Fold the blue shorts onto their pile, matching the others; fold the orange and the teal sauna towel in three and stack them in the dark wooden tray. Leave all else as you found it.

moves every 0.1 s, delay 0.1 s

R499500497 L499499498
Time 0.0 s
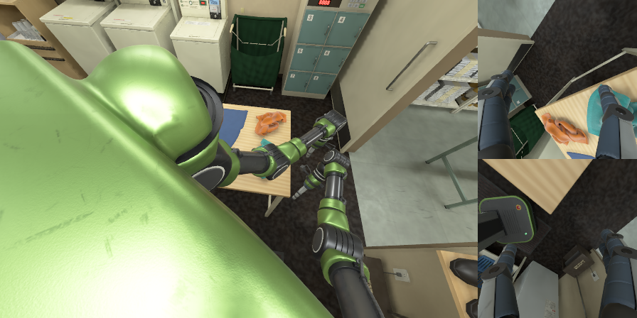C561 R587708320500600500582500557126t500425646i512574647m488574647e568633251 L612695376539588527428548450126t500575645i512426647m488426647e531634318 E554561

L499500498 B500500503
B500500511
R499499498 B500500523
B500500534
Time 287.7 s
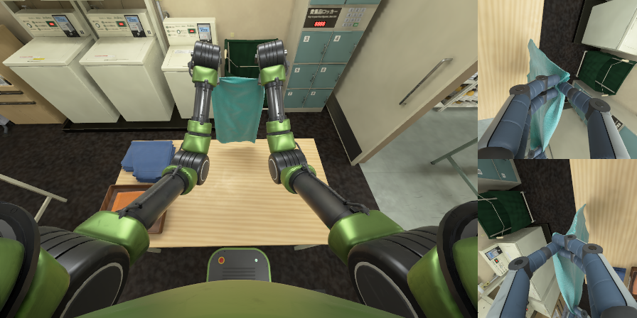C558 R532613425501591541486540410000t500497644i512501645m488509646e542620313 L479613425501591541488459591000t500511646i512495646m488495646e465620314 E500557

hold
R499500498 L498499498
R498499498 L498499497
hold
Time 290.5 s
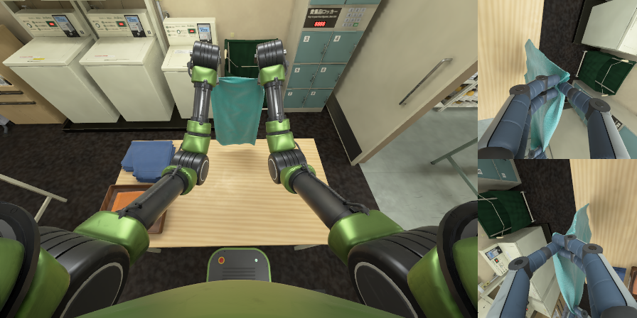C558 R531613425501591541486540410000t500497644i512501645m488509646e542620314 L479613425501591541488459591000t500511646i512495646m488495646e465621314 E500557

hold
hold
hold
R500504496 L500504496
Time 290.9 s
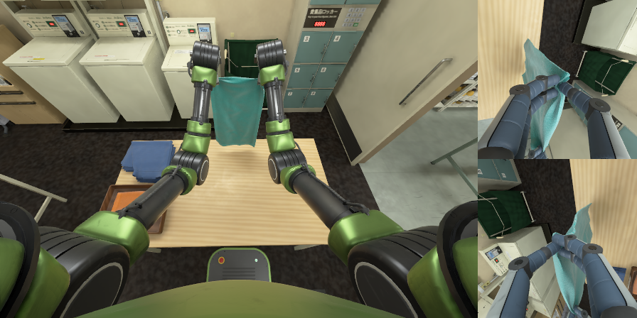C558 R531613425501591541486540410000t500497644i512501645m488509646e542620314 L479613425501591541488459591000t500511646i512495646m488495646e465621314 E500557

R500508494 L500508495499499500500
R500514491499500500500 L500514492
R500517489 L500517489
R500520484498500500500 L500519484498500500500
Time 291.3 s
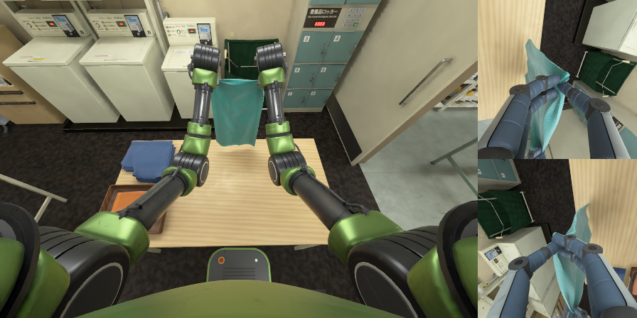C558 R531616423501591540486540409000t500497644i512501645m488509646e542621312 L479616424500592540488460591000t500511646i512495646m488495646e464622313 E500557

R500520480497500500500 L500520479
R500520475497500500500 L500519475497500500500
R501518472497500500500 L500518472497500500500
R501517470497500500500 L500517471496500500500
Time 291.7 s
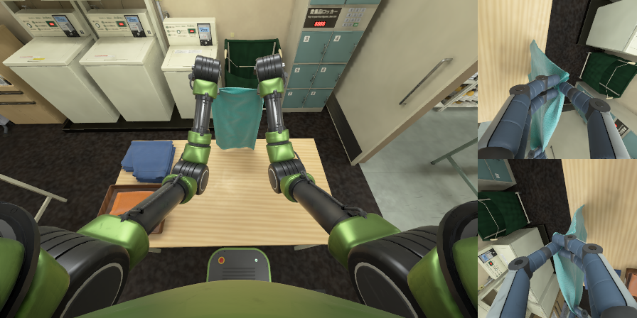C558 R531623418501593538486537408000t500497644i512501645m488509646e543627307 L479623417501592538488462592000t500511646i512495646m488495646e464628308 E500557

R500517470496500500500 L500517470496500500500
R500518471496500500500 L500517471496500500500
R500518472496500500500 L500518471496500500500
R500518472496500500500 L500518472496500500500
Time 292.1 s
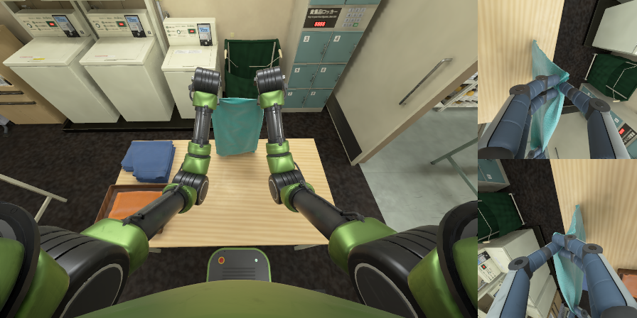C558 R531629408500594534486534407000t500497644i512501645m488509646e543634301 L478629408501594534488466593000t500511646i512495646m488495646e463634302 E500557

R500519472495500499500 L500519472496499500500
R500519473495500499500 L500519473495499500500
R500520473496500500500 L500520473495500500500
R500520474496500500500 L499520474496500500500
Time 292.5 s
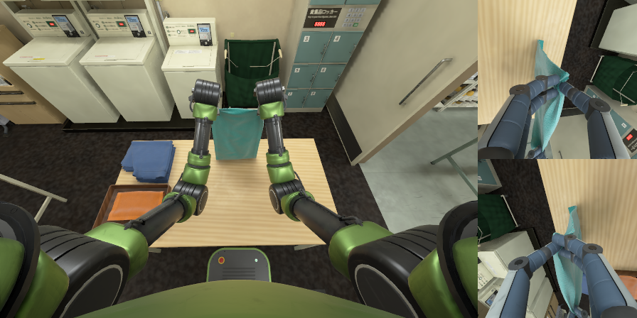C558 R531635398501596529486529405000t500497644i512501645m488509646e544639295 L478635398500596529488471595000t500511646i512495646m488495646e462639295 E500557

R500522474496500500500 L499521475497500500500
R500522475496500500500 L500522475497500500500
R500522475497500500500 L500522475496500500500
R500523476497500500500 L500522476
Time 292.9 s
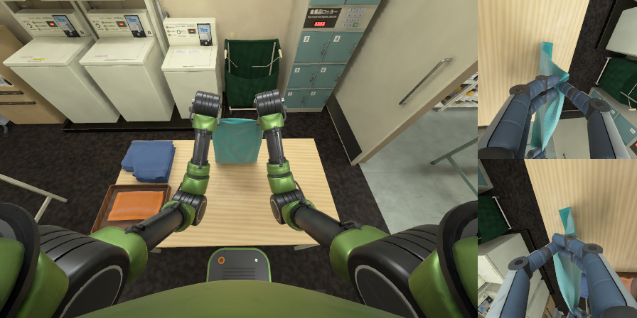C558 R531643390501597525486524404000t500497644i512501645m488509646e545644288 L478643390501597525488475596000t500510646i512495646m488495646e461644288 E500557

R500523476497500500500 L500523476497500500500
R500524476497500500500 L500524476497500500500
R500523476497500500500 L500524476496500500500
R500524476496500500500 L500524476496499500500
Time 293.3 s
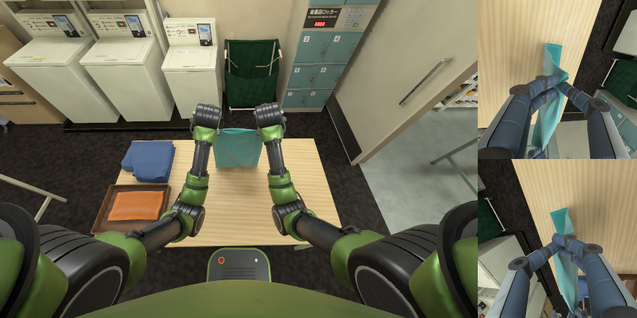C558 R531651382500598521486521403000t500497644i512501645m488509646e546648280 L478651382501598521488479597000t500510646i512495646m488495646e459649281 E500557

R500524477496500500500 L500523477496499500500
R500524477496500500500 L500524476497500500500
R500524477497500500500 L500524476497500500500
R500524476497500500500 L500524476497500500500
